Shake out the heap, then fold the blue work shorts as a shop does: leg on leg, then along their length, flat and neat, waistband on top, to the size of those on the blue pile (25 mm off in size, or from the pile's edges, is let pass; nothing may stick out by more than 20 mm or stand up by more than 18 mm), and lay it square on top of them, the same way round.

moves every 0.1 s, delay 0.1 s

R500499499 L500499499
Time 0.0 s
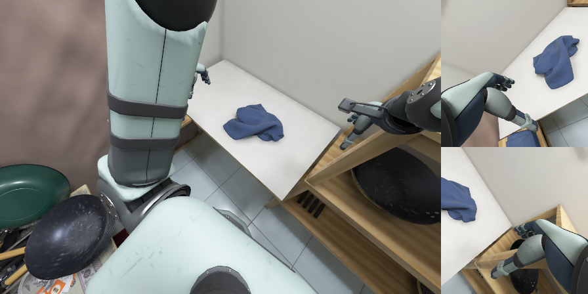C560 R579576304499600500559500581081t513490603i518589604m503590605r489590602e580509220 L481589363500600501440500420081t513510603i518411604m503411605r489410602e488509293 E536560

L504505501
L511513503
L518522506
R500500499 L523527509
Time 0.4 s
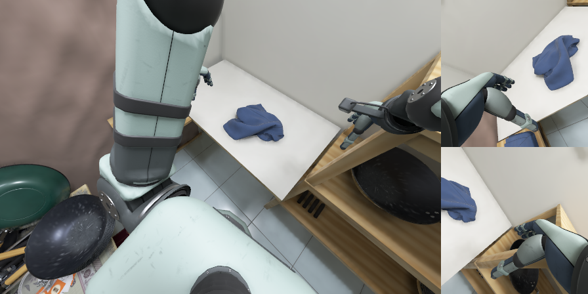C560 R580576304499600500559500581081t513490603i518589604m503590605r489590602e581509220 L485594365500600501440500420081t513510603i518411604m503411605r489410602e490511296 E536560

L526532510
L527534510
L528535510
L529535511500500500500e515522516
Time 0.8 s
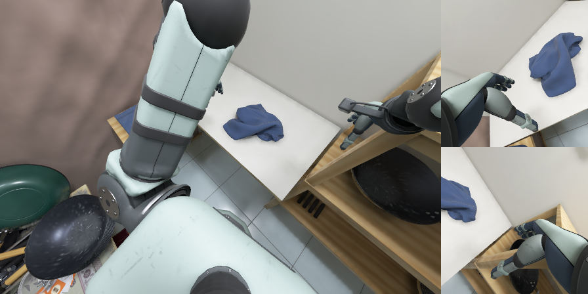C560 R579576304499600500559500581081t513490603i518589604m503590605r489590602e580509220 L496608369500600500440500420081t513510603i518411604m503411605r489410602e498519302 E536560

L528535511e511520516
L526532510e510520514
L523528508e509518512
L520524507e504514512
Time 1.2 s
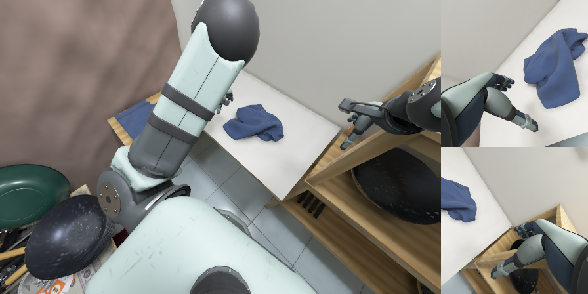C560 R579576304499600500559500581081t513490603i518589604m503590605r489590602e580509220 L506621373500600500440500420081t513510603i518411604m503411605r489410602e501525307 E536560

L513516505e500508509
hold
L501500499
hold
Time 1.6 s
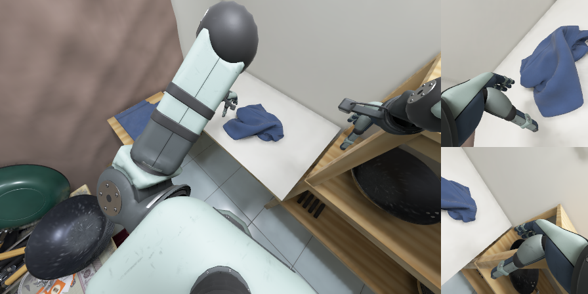C560 R579576303499600500559500581081t513490603i518589604m503590605r489590602e580509219 L511627375500600500440500420081t513510603i518411604m503411605r489410602e502529310 E536560

hold
hold
hold
L499498499
hold
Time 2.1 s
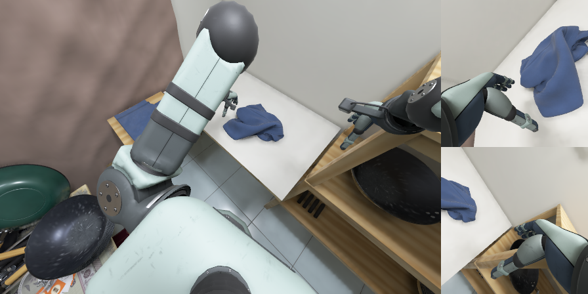C560 R579576304499600500559500581081t513490603i518589604m503590605r489590602e580509220 L511626375500600500440500420081t513510603i518411604m503411605r489410602e502529310 E536560

hold
L499499499
hold
B500501500
B503506497
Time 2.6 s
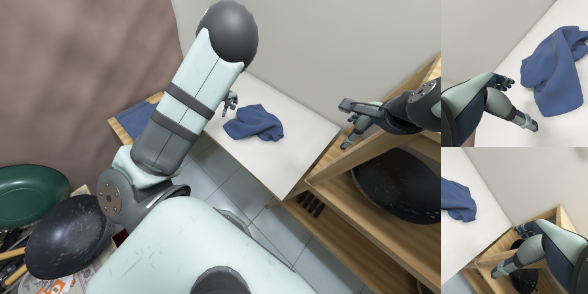C560 R579576304499600500559500581081t513490603i518589604m503590605r489590602e580509220 L511626375500600500440500420081t513510603i518411604m503411605r489410602e501529310 E536560

B509516493
B515528488
B520539485
B525548482
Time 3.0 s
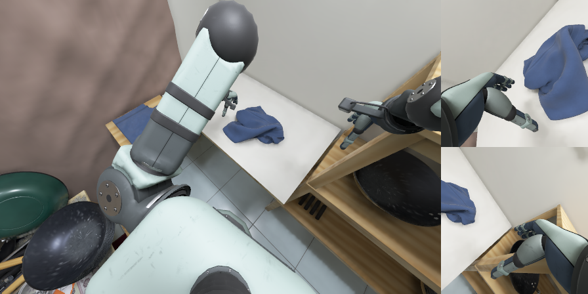C560 R579576304499600500559500581081t513490603i518589604m503590605r489590602e579509222 L511626376500600500440500420081t513510603i518411604m503411605r489410602e501529312 E536560

L497501501 B529554479
B531557476
B532559475
B531559476
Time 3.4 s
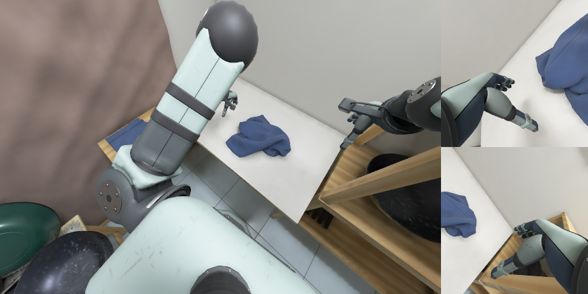C560 R579576304499600500559500581081t513490603i518589604m503590605r489590602e580509220 L511626375500600500440500420081t513510603i518411604m503411605r489410602e502529310 E536560

B530557477
B527552479
B524545482
B519536485
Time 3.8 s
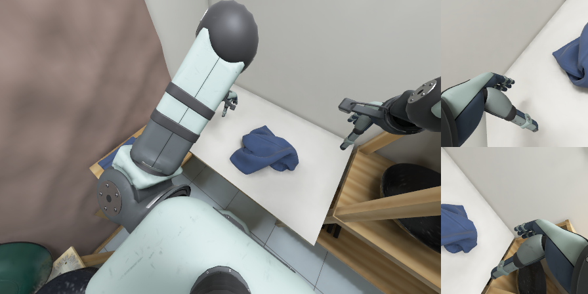C560 R579576303499600500559500581081t513490603i518589604m503590605r489590602e581509218 L511627375500600500440500420081t513510603i518411604m503411605r489410602e502529309 E536560

B514526489
B507514494
hold
hold
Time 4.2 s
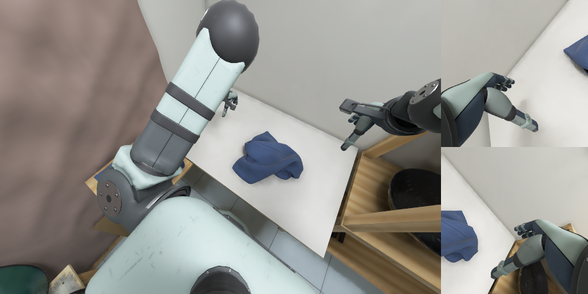C560 R580576303499600500559500581081t513490603i518589604m503590605r489590602e581509218 L511626374500600500440500420081t513510603i518411604m503411605r489410602e502529308 E536560

hold
hold
hold
hold
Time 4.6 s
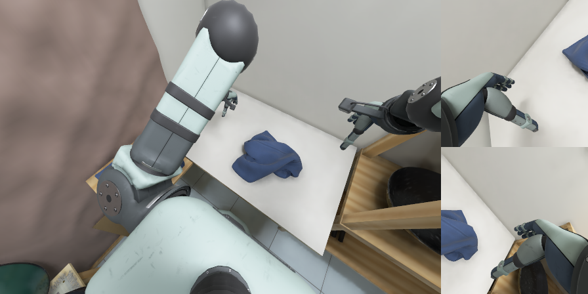C560 R579576304499600500559500581081t513490603i518589604m503590605r489590602e580509220 L511626375500600500440500420081t513510603i518411604m503411605r489410602e502529310 E536560

hold
hold
E499500
E484498
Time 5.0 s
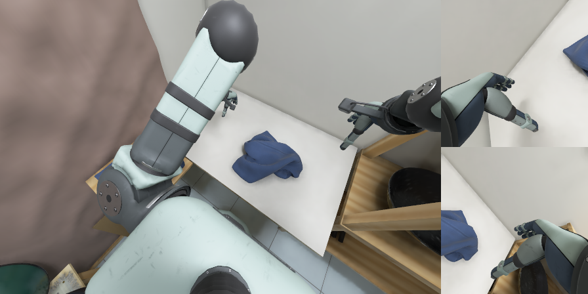C560 R579576304499600500559500581081t513490603i518589604m503590605r489590602e580509220 L511626375500600500440500420081t513510603i518411604m503411605r489410602e501529310 E536560

E455493
E421488
E395484
E386483
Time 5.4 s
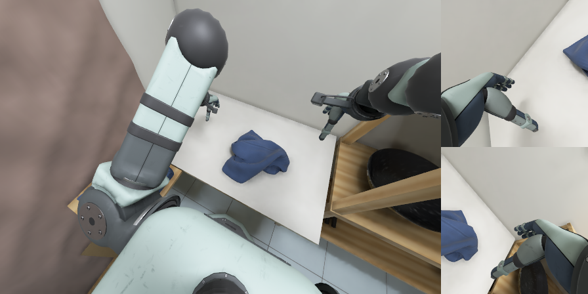C558 R559577321499600500537500593081t513490603i518589604m503590605r489590602e581510240 L475627373500600500463500407081t513510603i518411604m503411605r489410602e482530308 E521558

E398485
E429490
hold
hold
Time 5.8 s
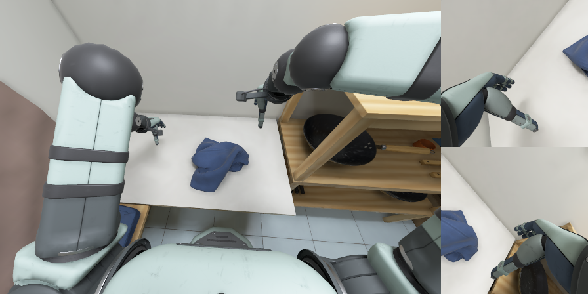C555 R525578335499600500502500600081t513490603i518589604m503590605r489590602e573511267 L427628355500600500497500400081t513510603i518411604m503411605r489410602e457531296 E501555

hold
hold
hold
hold
R500511501500499500500
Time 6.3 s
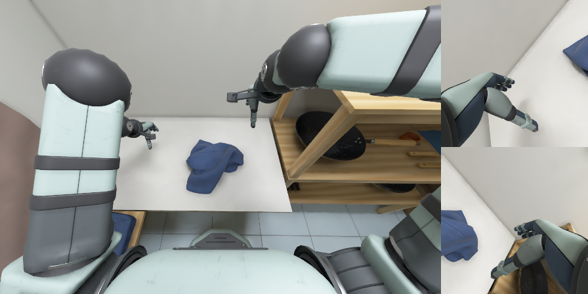C555 R523578336499600500501500600081t513490603i518589604m503590605r489590602e573511268 L425628354500600500499500400081t513510603i518411604m503411605r489410602e456531295 E500554

R500523504500498500500
R500533506500498500500
R499537507500497500500
R499542507500497500500
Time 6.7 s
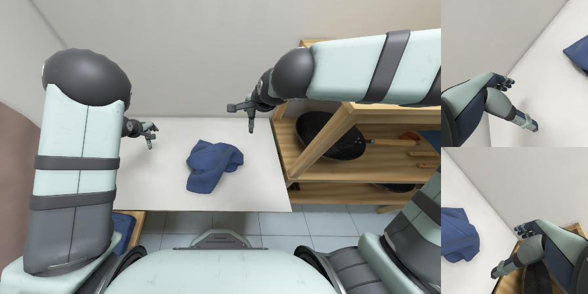C555 R522590338499600499498501600081t513490603i518589604m503590605r489590602e573515275 L425628354500600500499500400081t513510603i518411604m503411605r489410602e456531295 E500554

R499545508501497500500
R499547508501497500500
R499548508500496500500
R499548509500496500500e497528529
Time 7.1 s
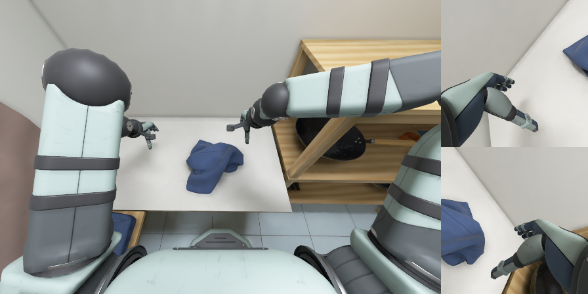C555 R522607342500600500494500600081t513490603i518589604m503590605r489590602e571520283 L425628354500600500499500400081t513510603i518411604m503411605r489410602e456531295 E500554

R500547509500497500500e496530528
R500544508501497500500e495529524
R499539507501497500500e495527521
R499534505500497500500e496525517
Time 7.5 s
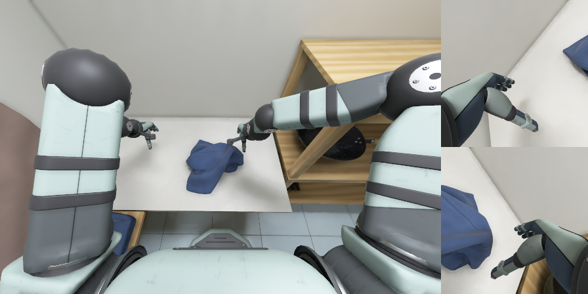C555 R522628346500600500488500599081t513490603i518589604m503590605r489590602e569534295 L425628353500600500499500400081t513510603i518411604m503411605r489410602e456531295 E500554

R500527504500498500500e496522514
R500516502
R500505500
hold
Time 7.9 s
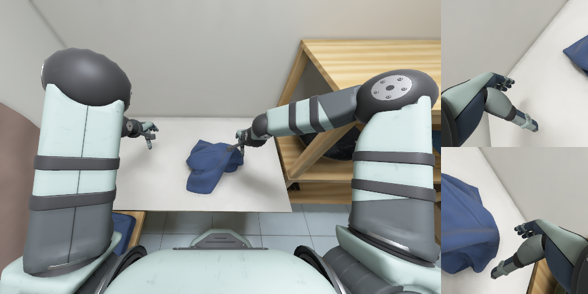C555 R521636348500600499486501599081t513490603i518589604m503590605r489590602e568539298 L425628353500600500499500400081t513510603i518411604m503411605r489410602e456531295 E500554

hold
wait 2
R500498499
hold
hold
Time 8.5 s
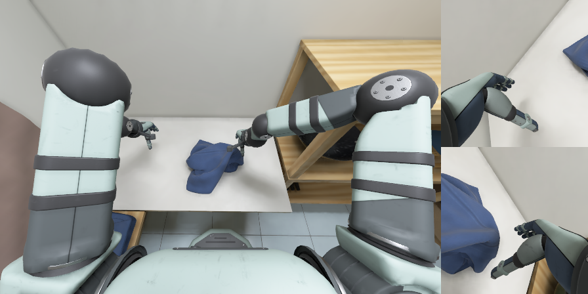C555 R521635348500600500487500599081t513490603i518589604m503590605r489590602e569539299 L425628353500600500499500400081t513510603i518411604m503411605r489410602e456531295 E500554

hold
R500507499
R500516498
R499524498
R499527499
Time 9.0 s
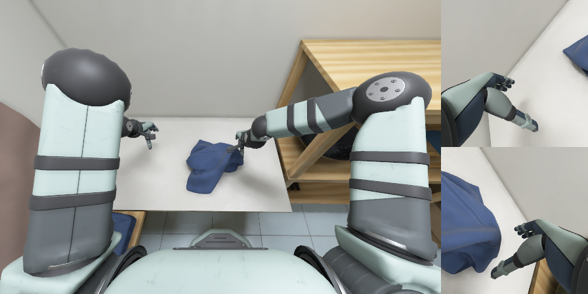C555 R521640347500600499487501599081t513490603i518589604m503590605r489590602e567543301 L425628353500600500499500400081t513510603i518411604m503411605r489410602e456531295 E500554

R499529498
R498528498
R499525498
R499520498
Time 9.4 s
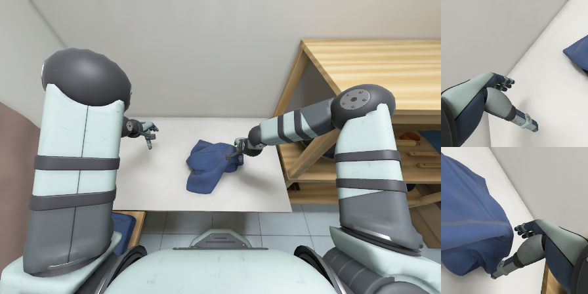C555 R520652347500600499487501599081t513490603i518589604m503590605r489590602e565551305 L425628353500600500499500400081t513510603i518411604m503411605r489410602e456531295 E500554

R500511499
R500504499
hold
Rt500502501i500498501m500498500r500498500
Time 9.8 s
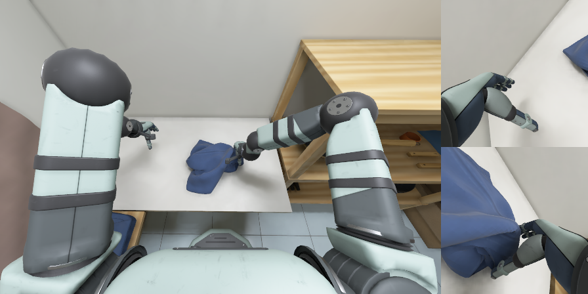C555 R520656347500600499487500599081t513490603i518589604m503590605r489590602e564553305 L425628353500600500499500400081t513510603i518411604m503411605r489410602e456531295 E500554

Rt500505501i500495501m500495500r500495500
Rt500504501m500495500r500495500
Rt500505500i500495500m500495500r500495500
Rt500506500i500495500m500495500r500495500
Ri500495500m500495500r500495500
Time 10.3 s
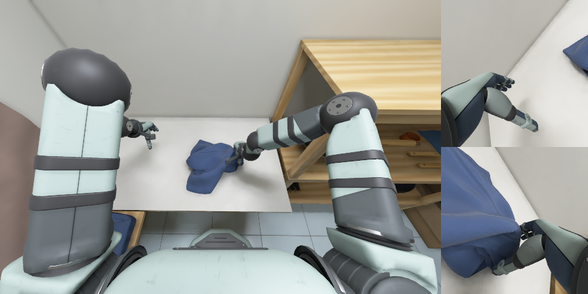C555 R520656347500600499487500599074t513496604i518583605m503583605r490583602e564553305 L425628353500600500499500400081t513510603i518411604m503411605r489410602e456531295 E500554

Rt500506500i500494500m500495500r500495500
Rt500506500i500494500m500495500r500495500
Rt500506500i500494500m500495500r500495500
Rt500506500i500494500m500495500r500495500
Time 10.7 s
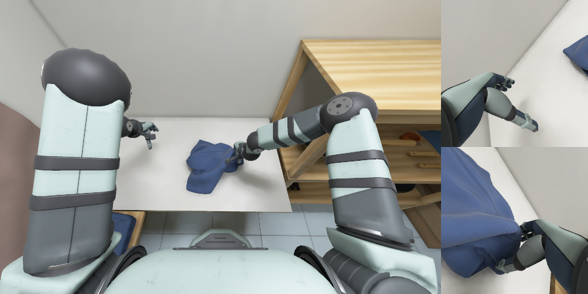C555 R520656347500600499487500599061t513503604i518576605m503577605r490577602e564553305 L425628353500600500499500400081t513510603i518411604m503411605r489410602e456531295 E500554

Rt500506500i500494500m500495500r500495500
Rt500505500i500494500m500495500r500495500
Rt500505500i500495500m500495500r500495500
Rt500505500i500495500m500495500r500495500
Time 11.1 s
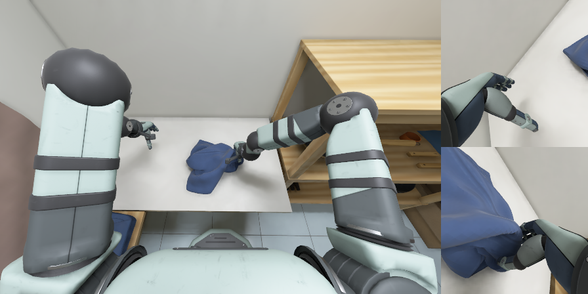C555 R520656347500600499487500599049t513509604i518570605m503571605r490571602e564553305 L425628353500600500499500400081t513510603i518411604m503411605r489410602e456531295 E500554

Ri500495500m500495500r500495500
Rt500504500i500495500m500495500r500495500
Rt500504500i500495500m500495500r500495500
Rt500504500i500495500m500495500r500495500
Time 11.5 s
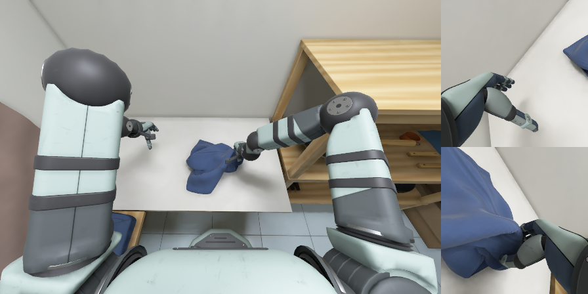C555 R520656347500600499487500599039t513513604i518565605m504565605r490564602e564553305 L425628353500600500499500400081t513510603i518411604m503411605r489410602e456531295 E500554

Rt500504500i500495500m500495500r500495500
Rt500504500i500495500m500495500r500495500
Rt500504500i500495500m500495500r500495500
Rt500504500i500495500m500495500r500495500
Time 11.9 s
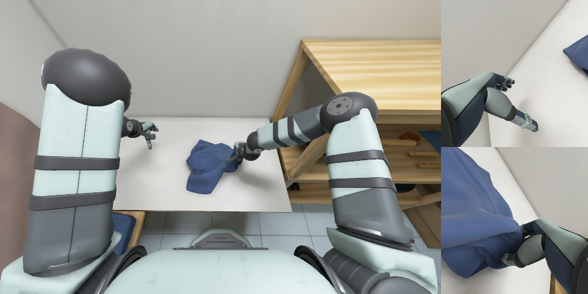C555 R520656347500600499487500599029t512517605i517559605m504558605r490558602e564553305 L425628353500600500499500400081t513510603i518411604m503411605r489410602e456531295 E500554

Rt500505500i500495500m500495500r500495500
Rt500505500i500494500m500495500r500495500
Rt500505500i500494500m500495500r500495500
Rt500505500i500493500m500495500r500495500
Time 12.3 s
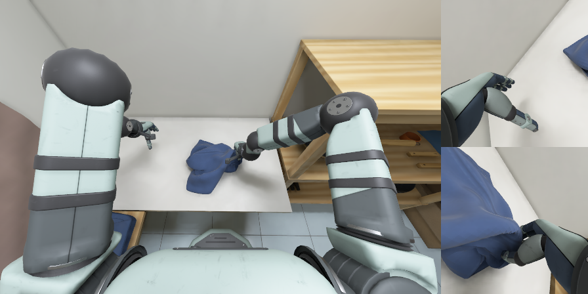C555 R520656347500600499487500599019t513522605i518554606m504552605r490552602e564553305 L425628353500600500499500400081t513510603i518411604m503411605r489410602e456531295 E500554

Rt500505500i500493500m500495500r500495500
Rt500506500i500492500m500494500r500495500
Rt500506500i500492499m500494500r500495500
Rt500507500i500491498m500494500r500495500
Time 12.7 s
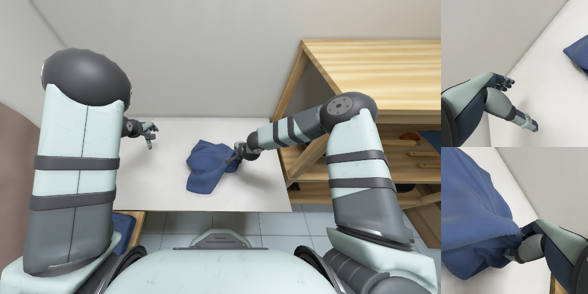C555 R520656347500600499487500599007t513527605i518548607m504546606r490546602e564553305 L425628353500600500499500400081t513510603i518411604m503411605r489410602e456531295 E500554

Rt500507499i500492497m500494499r500494500
Rt500509499i500493498m500494499r500495500
Rt502520493i498489496m500494497
Rt504536482i497480490m501489493
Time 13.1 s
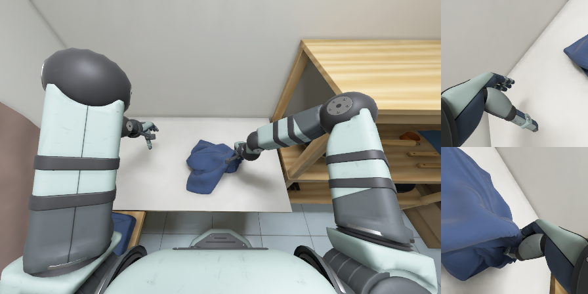C555 R520656347500600499487500599003t512528606i519544606m503542607r490540603e564553305 L425628353500600500499500400081t513510603i518411604m503411605r489410602e456531295 E500554

Rt507546469i496472483m502484490
Rt508545470i497472483
hold
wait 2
R499488499502499500500
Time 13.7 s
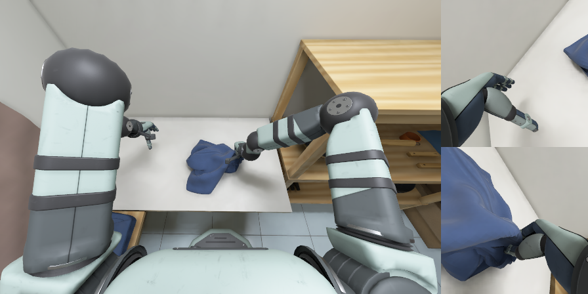C555 R520656347500600500487500599000t512530605i518543606m503543607r490539603e564553305 L425628353500600500499500400081t513510603i518411604m503411605r489410602e456531295 E500554

R497476499503499500500
R496469499503500500500
R497469499503500500500e504483493
R497470499503500500500
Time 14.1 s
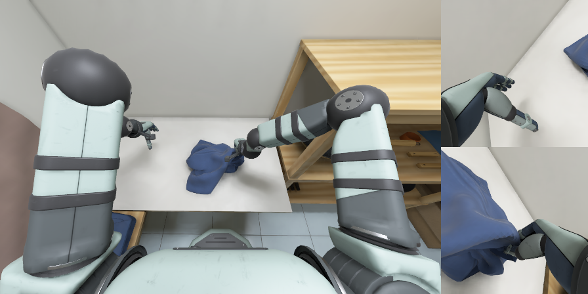C555 R519648347500600503486497599000t512530605i518543606m503543607r490538603e564548303 L425628353500600500499500400081t513510603i518411604m503411605r489410602e456531295 E500554

R497470499503500501500
R497470500
R497470500502500500500
R497470499503500500500
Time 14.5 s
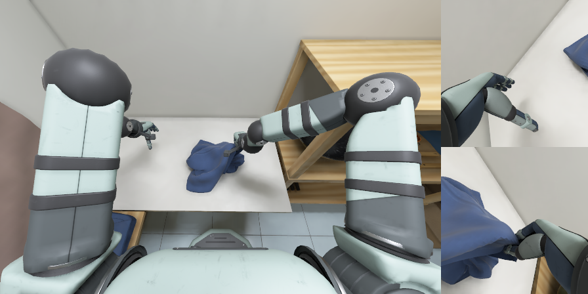C555 R518635347499600507486493599000t512530605i518543606m503543607r490538603e566538299 L425628353500600500499500400081t513510603i518411604m503411605r489410602e456531295 E500554

R496470498504500500500
R497472499504500501500
R497475499505500501500
R497474500507500501500
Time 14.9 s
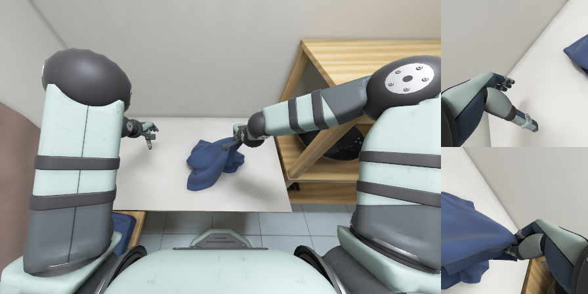C555 R517623348498599512486488598000t512530605i518544606m503543607r490538603e566531294 L425628353500600500499500400081t513510603i518411604m503411605r489410602e456531295 E500554

R496471499508500501500
R496467499509500502500
R496464499509500502500e503487487
R495462499510500501500e502486486
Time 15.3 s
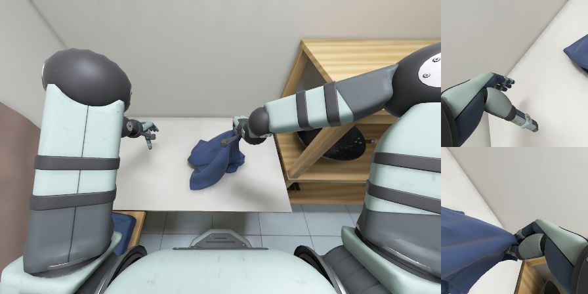C555 R515613348497597522486477596000t512531605i518544606m503543607r490538603e566526290 L425628353500600500499500400081t513510603i518411604m503411605r489410602e456531295 E500554

R495460499511500501500
R494458499512500502500
R494457499512500502500
R494455498512500502500
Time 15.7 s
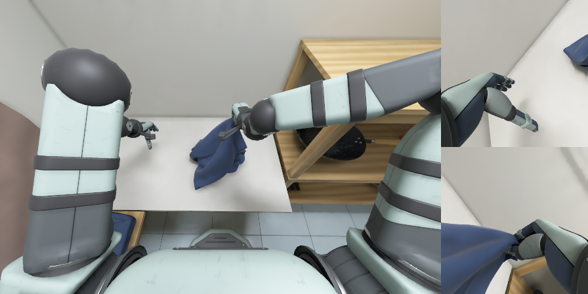C555 R513594349495592539487461591000t512531605i518544606m503543607r490538603e566518281 L425628353500600500499500400081t513510603i518411604m503411605r489410602e456531295 E500554

R495454499512500502500
R494453499512500502500
R494453499513500502500
R494453499513500502500e500491486
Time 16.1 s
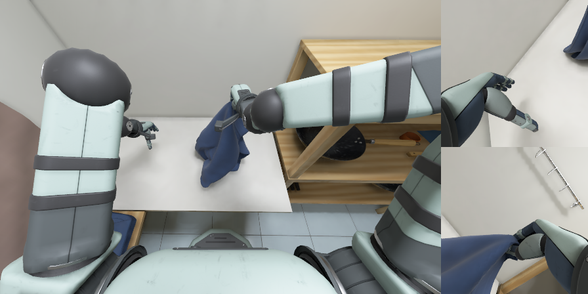C555 R510575349493584554488445583000t512531605i518544606m503544607r490538603e565511273 L425628353500600500499500400081t513510603i518411604m503411605r489410602e456531295 E500554

R494453499513500502500
R495454500513500502500
R494455499513500502500e502497492
R494455499512500502500e505500498
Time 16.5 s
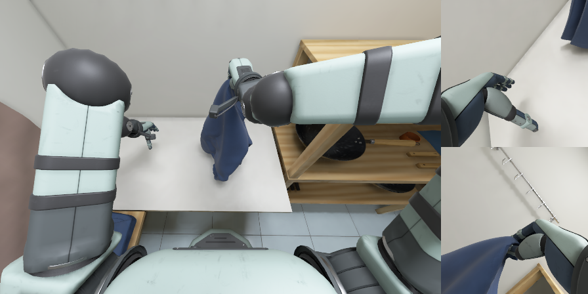C555 R507556350491572569489431571000t512531605i518544606m503544607r490538603e565509267 L425628354500600500499500400081t513510603i518411604m503411605r489410602e456531295 E500554

R495456499512500502500e505500498
R495458499512500502500e505502501
R495460499511500501500e504502502
R495462499510500501500e501500500
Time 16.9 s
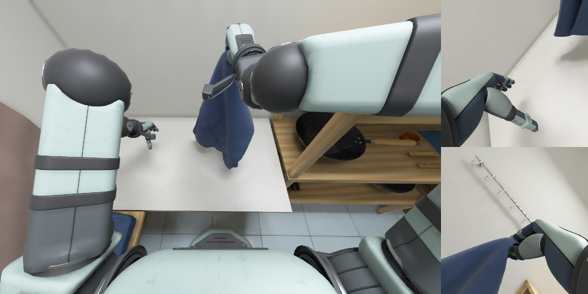C555 R505538350489559580491419558000t512531605i518544606m503544607r490539603e567509267 L425628354500600500499500400081t513510603i518411604m503411605r489410602e456531295 E500554

R496464499510500502500e501501501
R496467498510500502500t507543471e503504506
R496470499509500501500
R497473499508500501500
